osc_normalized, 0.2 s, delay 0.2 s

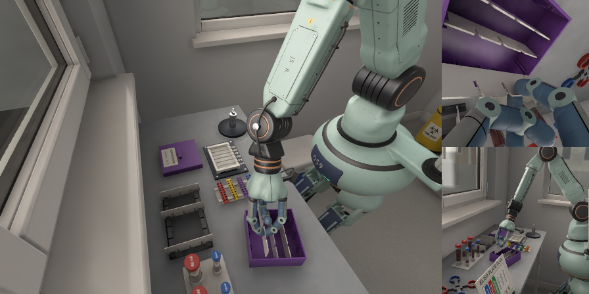R 391 174 92, 16 48 -86, 25 82 51, 14, tips 0 28 101, 7 3 147, -7 4 147. Base. Camera 565 369 595, -23 -68 -69, -95 32 -1

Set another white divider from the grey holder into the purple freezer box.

[-0.005, 0.000, -0.018, 0.053, -0.013, 0.000, 1.00, 0.000, 0.000, 0.000, 0.000, 0.000, 0.000, 0.000, 0.000, 0.000, 0.000, 0.000, 0.000]
